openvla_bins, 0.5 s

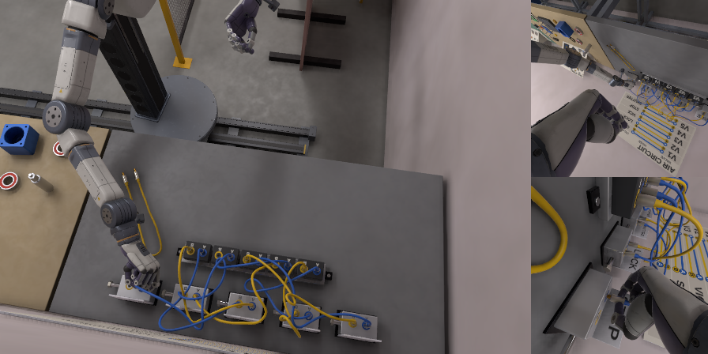R -346 311 1078, -28 96 8, 95 29 -14, 1, tips 17 35 106, 18 58 108, 6 46 62, -10 43 56, -23 42 51. L -41 -343 1067, 28 87 -40, 82 -43 -37, 0, tips 12 -51 120, 19 -46 124, 3 -52 125, -13 -51 122, -28 -53 109. Base. Camera 1184, -1 -38 -92

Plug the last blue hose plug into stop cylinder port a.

127 131 138 128 128 128 0 129 134 123 130 123 123 128 128 128 128 128 128 128 128 128 128 128 128 128 128 128 1 128 128 128 128 128 128 128 128 128 128 128 128 128 128 128 128 128 128
